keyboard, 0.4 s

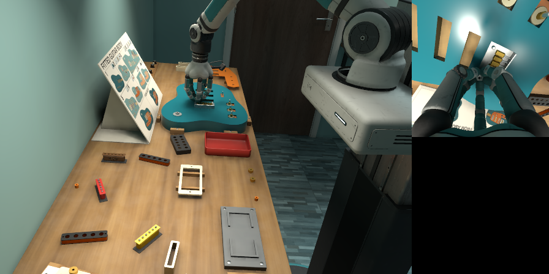R 6 532 1265, 0 100 0, -50 0 -87, 11, tips 0 -14 147, 12 -4 147, 7 10 147, -9 11 147, -14 -5 147. Base. Camera 600, 4 49 87, 100 -7 0

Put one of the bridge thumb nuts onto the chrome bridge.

> a1 e45 x11 thumb 0 -1 0 index 1 1 1 middle 1 1 0 ring -1 1 0
